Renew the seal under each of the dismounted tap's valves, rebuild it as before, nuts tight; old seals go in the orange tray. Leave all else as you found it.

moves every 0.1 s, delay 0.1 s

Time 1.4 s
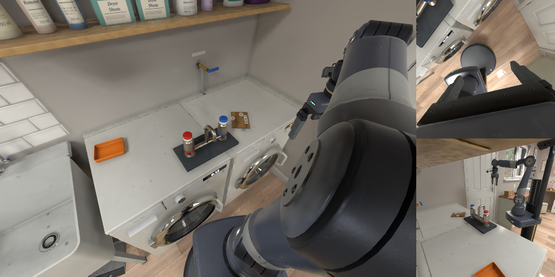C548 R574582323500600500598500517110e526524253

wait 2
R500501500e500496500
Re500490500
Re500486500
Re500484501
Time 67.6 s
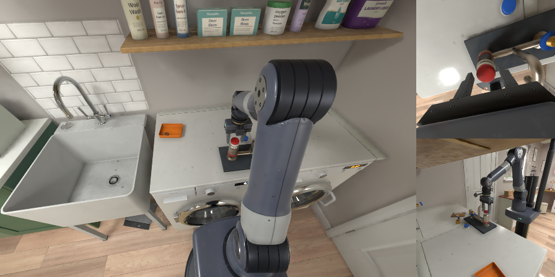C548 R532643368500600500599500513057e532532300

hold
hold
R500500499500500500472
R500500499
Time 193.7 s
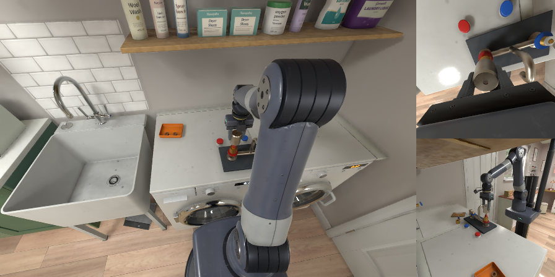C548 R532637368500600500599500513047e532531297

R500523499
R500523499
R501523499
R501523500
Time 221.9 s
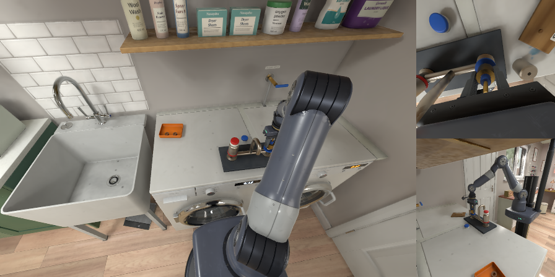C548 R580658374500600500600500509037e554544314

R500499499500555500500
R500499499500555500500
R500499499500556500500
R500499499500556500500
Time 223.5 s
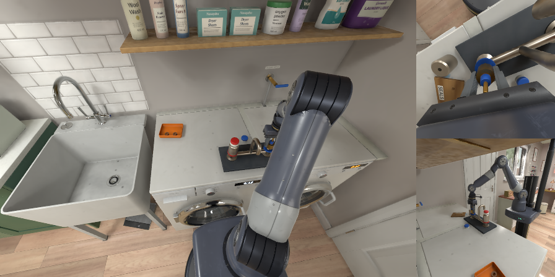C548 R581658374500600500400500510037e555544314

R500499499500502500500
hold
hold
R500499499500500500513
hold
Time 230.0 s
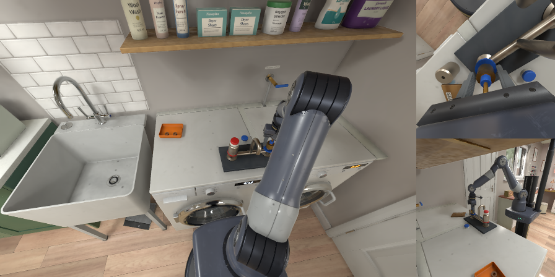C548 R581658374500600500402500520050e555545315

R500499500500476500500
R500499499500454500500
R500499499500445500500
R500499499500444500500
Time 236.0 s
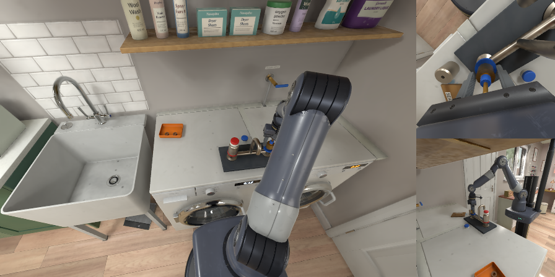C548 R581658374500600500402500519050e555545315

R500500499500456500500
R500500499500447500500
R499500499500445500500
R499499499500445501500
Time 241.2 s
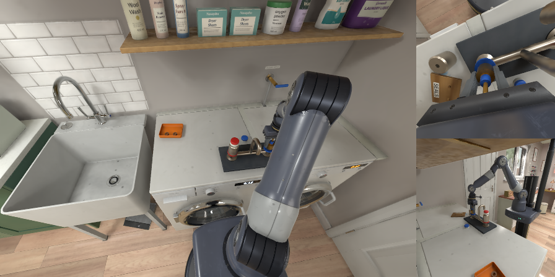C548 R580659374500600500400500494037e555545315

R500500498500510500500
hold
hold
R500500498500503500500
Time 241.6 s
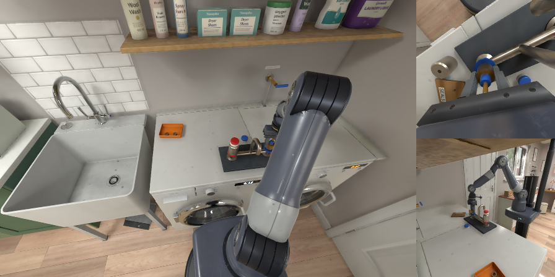C548 R581659374500600500400500505037e555545315

R500500498500505500500
R500500498500506500500
R500500498500506500500
hold
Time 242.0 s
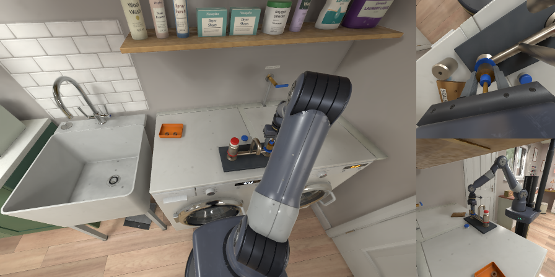C548 R581659374500600500400500510037e555545315

hold
R500500498500506500500
R500500498500509500500
R500500498500510500500
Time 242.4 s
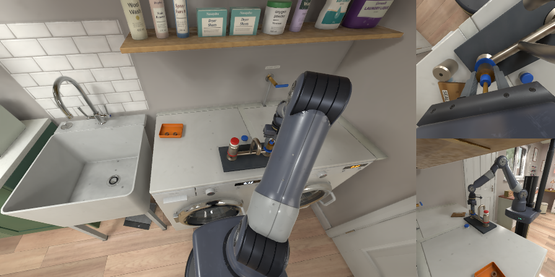C548 R581659374500600500401500514037e555545315

R500500498500511500500
hold
hold
hold
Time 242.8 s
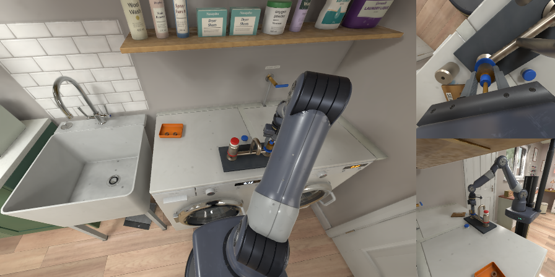C548 R581659374500600500402500522037e555545315

R500500498500504500511
hold
hold
R500499500
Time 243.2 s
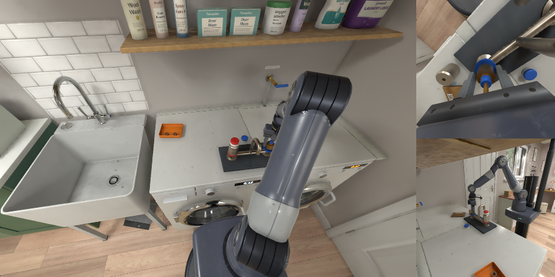C548 R581659374500600500403500525048e555545315

R500492500
R500480499
R499469499
R499461499
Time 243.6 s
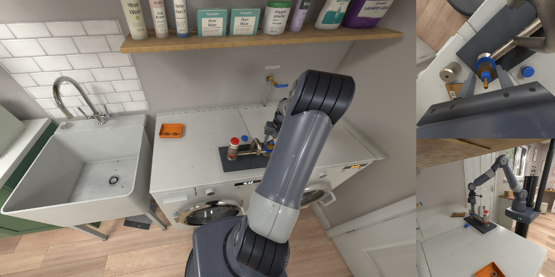C548 R581653374500600500403500525048e554543313

R501461499500495500500
R505468498500486500500
R509481497499475500500
R512494496499464500500
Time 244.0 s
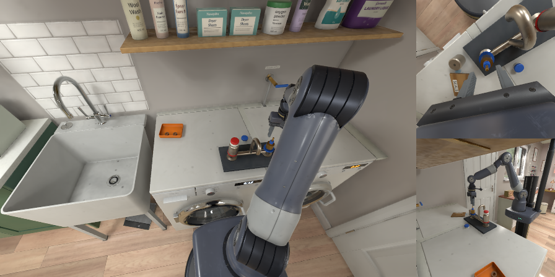C548 R582638373500600500401500511048e551538306

R515504495500456500516
R516509495500452500500
R516511495500450500500
R516511495500449500500
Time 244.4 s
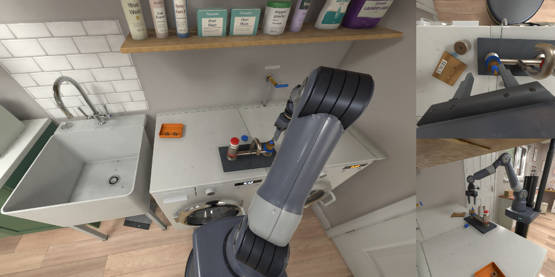C548 R588640372500600500415500447064e554539306

R515511495500449500500
R514511496500449500500
R514512496500449500500
R514513496500449500500
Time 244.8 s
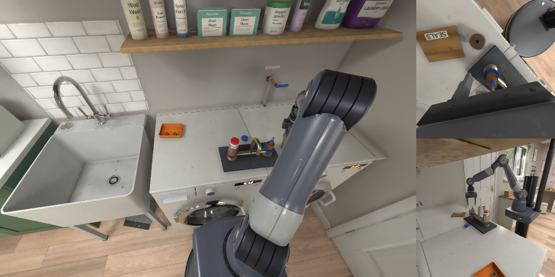C548 R595646370500600500476500403064e558541308

R514513496500449500500
R513514496500449500500
R513514496500449500500
R513514496500449500500
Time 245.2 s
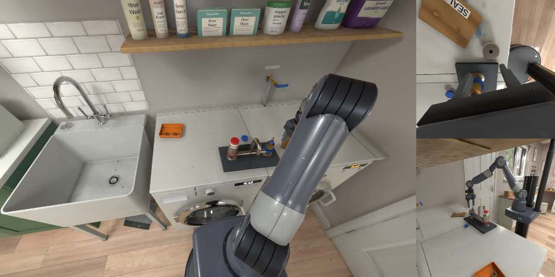C548 R601652368500600500550500414064e562544310

R513514496500449500500
R512514496500449500500
R511514496500452500500
R510512496501458500500
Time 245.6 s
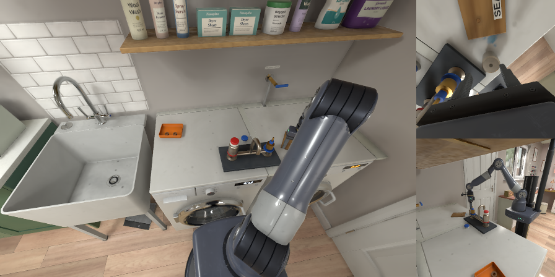C548 R606658367500600500596500472064e567548312

R507509497501469500500
R504504498500481499500
R502502499500491499500
hold
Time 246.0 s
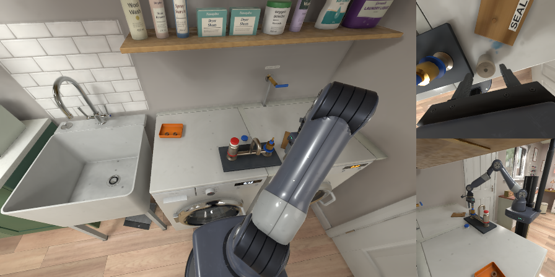C548 R609662366500600500599500512064e569550313

hold
R499499499500500500500
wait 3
R500507500
R500516500
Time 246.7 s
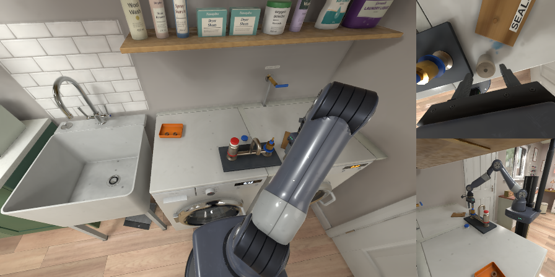C548 R609662366500600500599500513064e569550313

R500521499
R499521499
R499517499
R499511499
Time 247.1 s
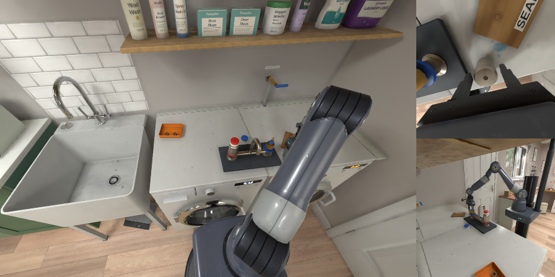C548 R609671366500600500599500513064e572554316

R500505499
hold
hold
R499499499500500500472
hold
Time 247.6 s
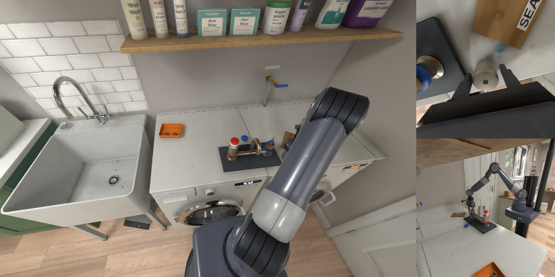C548 R609673366500600500599500513064e572555317

hold
R500499500
hold
hold
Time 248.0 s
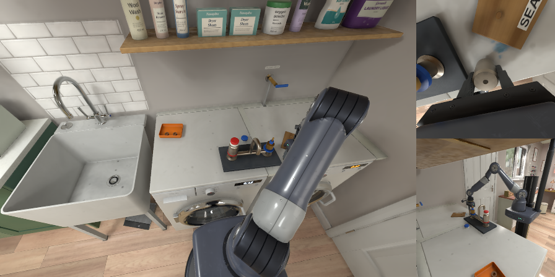C548 R609673366500600500599500513047e572555317

hold
hold
R498488499
R495475500
R487464502
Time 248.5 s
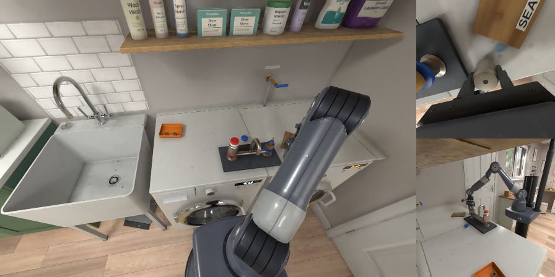C548 R608670366500600500599500513047e572554316

R480457505
R476454506
R475454506
R474456505
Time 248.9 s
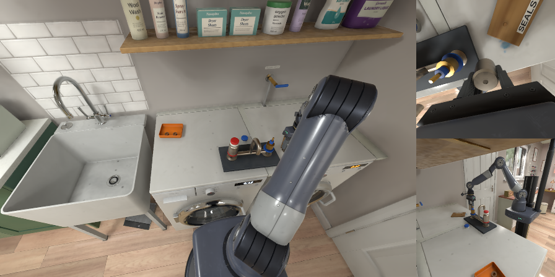C548 R600652368501600500599499513047e564545311

R472457506
R470462507
R468469508
R473484507
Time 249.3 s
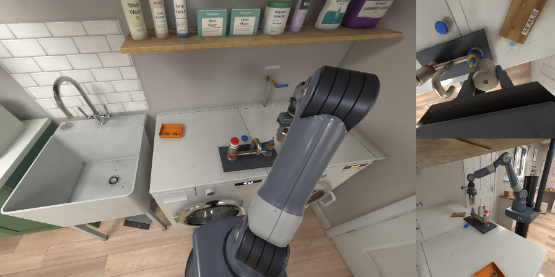C548 R588634372501600500599499513047e554538305

R480499505
R489506502
R496507501
R500504500
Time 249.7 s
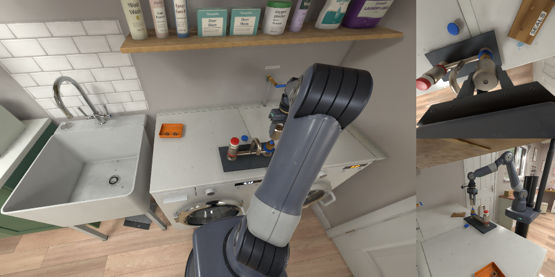C548 R581634373500600500599500513047e550536304

hold
hold
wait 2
R500509499
R500518499
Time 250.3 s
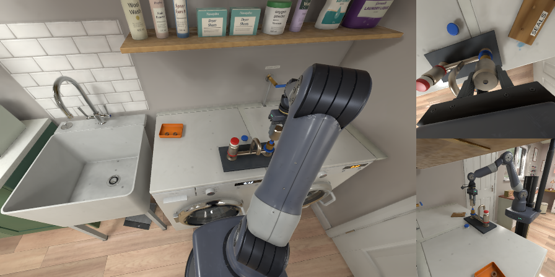C548 R581634374500600500599500513047e550537305

R500522500
R500523500
R500523500
R500523499
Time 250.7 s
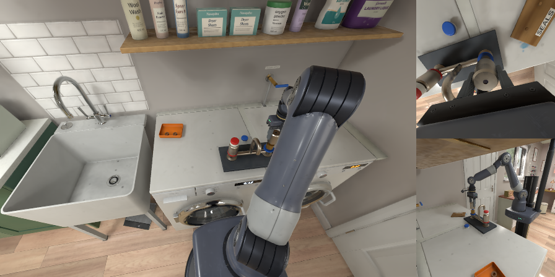C548 R581643374500600500599500513047e552539308

R500523499
R500522499
R500515500
R500507500
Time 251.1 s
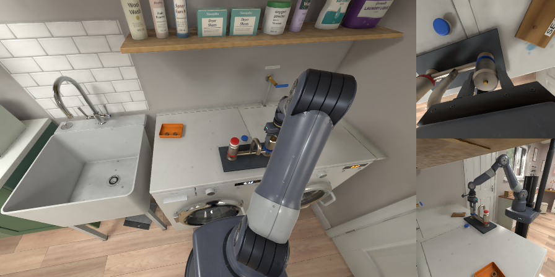C548 R581654374500600500599500513047e554543312

R500503499
hold
hold
R500500499500500500511
